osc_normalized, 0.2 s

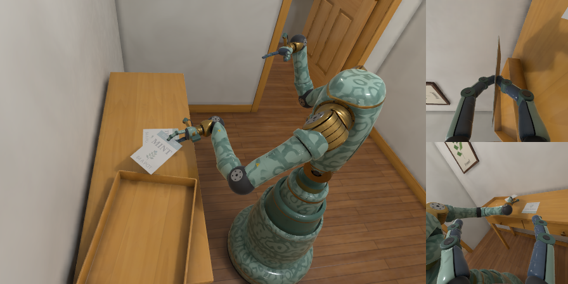R 344 -106 286, 11 99 -7, 92 -13 -36, 83, tips 0 -50 96, 0 49 97. L 458 352 108, 46 88 -9, 3 -11 -99, 0, tips 0 2 96, 0 -4 96. Camera 34 823 779, 33 -61 -72, -80 -58 12

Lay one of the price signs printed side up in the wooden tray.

[0.000, 0.000, 0.000, 0.000, 0.000, 0.000, -1.00, 0.000, 0.000, 0.000, 0.000, 0.000, 0.000, -0.078, 0.277, -0.001, -0.052, 0.001, 0.204, 1.00, 0.000, 0.000, 0.000, 0.000, 0.000, 0.000]
